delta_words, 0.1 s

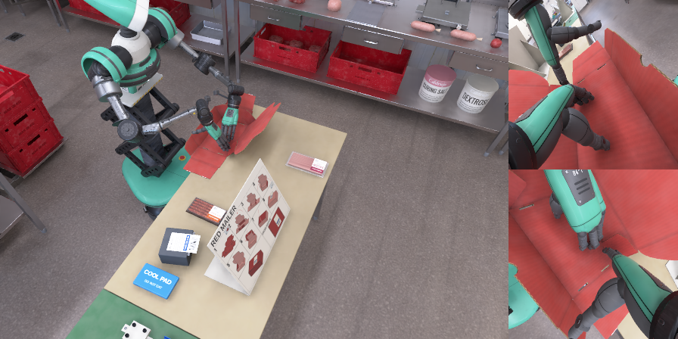R -214 1262 1246, -46 89 3, 88 46 -6, 96, tips 22 -32 114, 22 142 99, 5 154 101, -17 145 97, -39 125 84. L -123 1303 1346, 1 100 -1, 31 1 95, 88, tips 15 6 125, 21 -97 126, 3 -98 124, -13 -100 122, -28 -100 105. Base. Camera 2119, 1 77 64, 100 -1 0

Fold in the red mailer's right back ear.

R right 2 down 2 near 1 tipaway 0t500499500i505502498m503504494r500499501l500500499 L left 1 down 20 away 4 tipaway 1 tipleft 1 close 1t500498500i500500499m501497501r500500500l500499499 B500500500
